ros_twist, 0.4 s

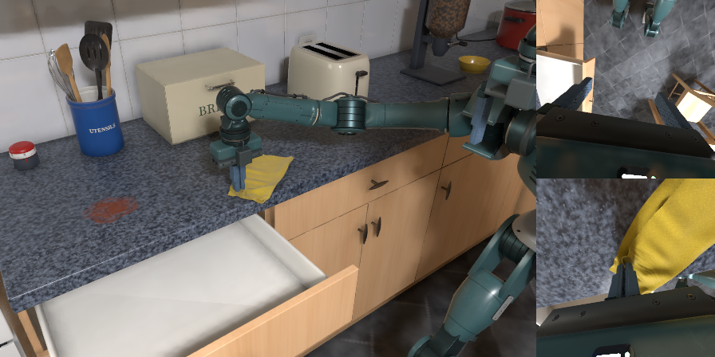R 508 -544 930, -1 0 -100, -100 5 1, 3. L 351 -31 1201, 0 0 -100, 0 100 0, 110. Camera 949 217 1503, -48 -69 -54, -82 57 -1

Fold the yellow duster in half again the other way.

right_twist: {linear: {x: 0.020, y: 0.000, z: -0.006}, angular: {x: -0.01, y: 0.05, z: 0.00}}
right_gripper: {position: 0.024}
left_twist: {linear: {x: 0.000, y: 0.000, z: 0.000}, angular: {x: 0.00, y: 0.00, z: 0.00}}
left_gripper: {position: 0.110}
